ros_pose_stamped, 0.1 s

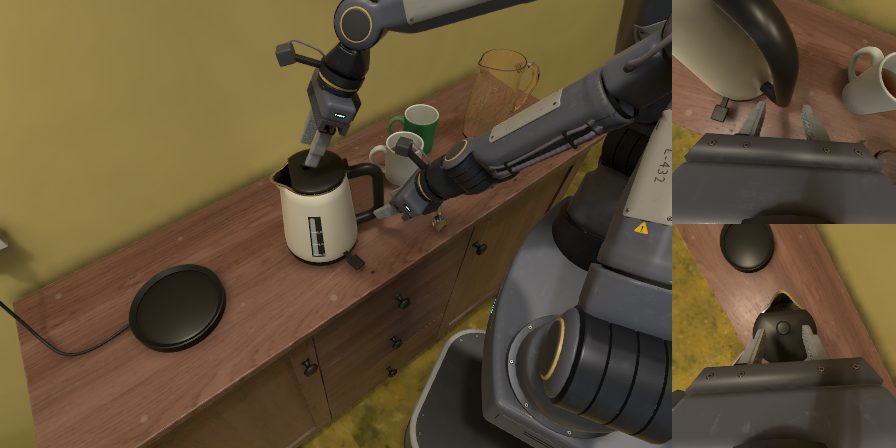R 550 46 1055, 31 29 -90, 68 -73 0, 52. L 433 -39 894, 63 -5 -78, -8 -100 0, 52. Camera 211 463 1498, 37 -52 -77, -85 -53 -5
right_pose: {position: {x: 0.5503, y: 0.0458, z: 1.0555}, orientation: {x: -0.909, y: -0.356, z: -0.202, w: 0.081}}
right_gripper: {position: 0.0516}
left_pose: {position: {x: 0.4334, y: -0.0388, z: 0.8937}, orientation: {x: 0.942, y: -0.036, z: 0.334, w: 0.012}}
left_gripper: {position: 0.0518}

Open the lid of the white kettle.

right_pose: {position: {x: 0.5554, y: 0.0504, z: 1.0380}, orientation: {x: -0.902, y: -0.355, z: -0.228, w: 0.089}}
left_pose: {position: {x: 0.4549, y: -0.0405, z: 0.8865}, orientation: {x: 0.944, y: -0.041, z: 0.327, w: 0.016}}
